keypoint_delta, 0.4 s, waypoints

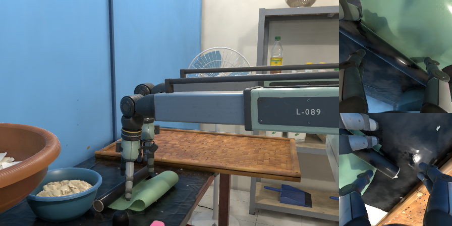R -79 372 1056, 0 100 2, -30 -2 96, 100, tips 0 -59 146, 12 58 147, -12 58 147. L -128 389 928, -11 99 10, 16 11 -98, 126, tips 0 73 146, 12 -73 147, -12 -73 147. Camera 415, 0 18 98, 100 0 0

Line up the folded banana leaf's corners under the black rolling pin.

R500497500499500504502501495t500500499i500500500m500500500 L500494500499499500499500500t500501500i500500501m500500500
